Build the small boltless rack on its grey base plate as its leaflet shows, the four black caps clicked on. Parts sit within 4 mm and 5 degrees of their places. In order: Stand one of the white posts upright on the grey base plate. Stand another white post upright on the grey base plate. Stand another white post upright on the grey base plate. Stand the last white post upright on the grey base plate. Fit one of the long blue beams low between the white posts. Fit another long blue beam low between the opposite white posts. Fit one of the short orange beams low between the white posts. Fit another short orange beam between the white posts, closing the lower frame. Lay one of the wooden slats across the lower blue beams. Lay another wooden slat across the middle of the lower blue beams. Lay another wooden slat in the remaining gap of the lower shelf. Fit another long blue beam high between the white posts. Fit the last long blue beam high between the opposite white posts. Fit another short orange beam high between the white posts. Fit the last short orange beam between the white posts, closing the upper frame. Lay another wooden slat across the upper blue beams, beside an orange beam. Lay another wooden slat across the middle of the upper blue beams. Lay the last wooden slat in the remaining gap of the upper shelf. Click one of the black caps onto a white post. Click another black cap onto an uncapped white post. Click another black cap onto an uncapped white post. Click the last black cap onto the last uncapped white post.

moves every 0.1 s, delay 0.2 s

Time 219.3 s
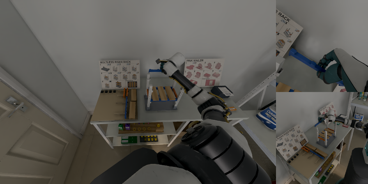C545 R550602416494596526497474596007t515536624i523558626m507558625r490543556l478542551e586593311

R495492504
R499497500
R500497498501500500500
R500498498
hold
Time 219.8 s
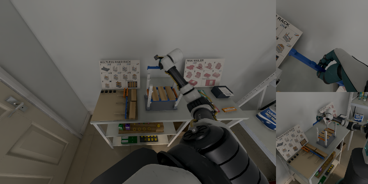C545 R549600418494596527497473596007t515536624i523558626m507558625r490543556l478542551e580596314

hold
B499497500
B496491500
Rt501515495i499490496 B491483499
B488478499
B489479499
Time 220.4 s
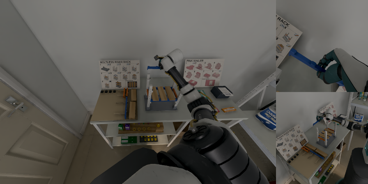C545 R549600418495596527497473596007t515536624i524558626m507558625r490543556l478542551e583596314

B493486500
hold
hold
hold
hold
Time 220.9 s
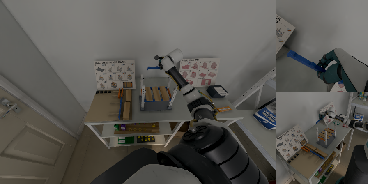C545 R547600417494596527497473596007t514535624i525557625m507558625r490543556l478542551e577596314

hold
hold
hold
hold
hold
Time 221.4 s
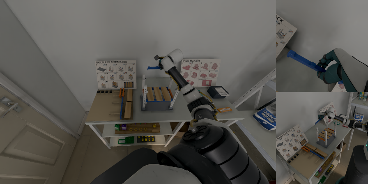C545 R549600418494596527497473596007t514535624i525557625m507558625r490543556l478542551e580596314

Rt503516495i498492497
hold
R499498498
R493501495498500499500
R485504491495500498500
